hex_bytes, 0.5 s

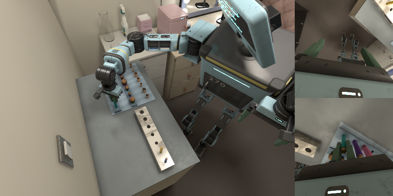R -198 720 495, 0 100 0, -91 0 41, 14. L 361 475 204, 0 100 0, -73 0 69, 110. Base. Camera 818, -1 82 58, 100 1 0

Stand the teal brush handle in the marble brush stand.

88F677487800800800FFF800800800800800800000800800800
